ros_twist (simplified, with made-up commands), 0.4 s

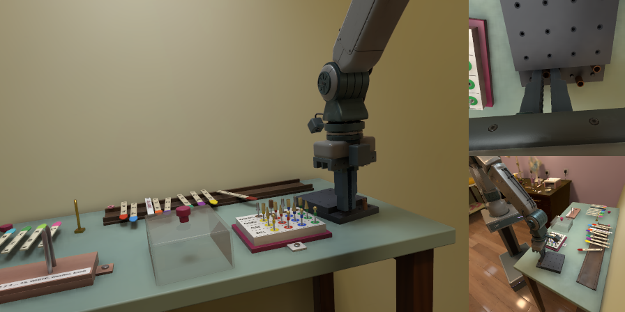R 607 77 30, 0 0 -100, 59 -81 0, 8. Camera -25 176 232, 97 16 -16, 15 -99 -8

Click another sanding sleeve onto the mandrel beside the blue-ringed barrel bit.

twist: {linear: {x: 0.000, y: 0.000, z: 0.039}, angular: {x: 0.00, y: 0.00, z: 0.00}}
gripper: {position: 0.007}
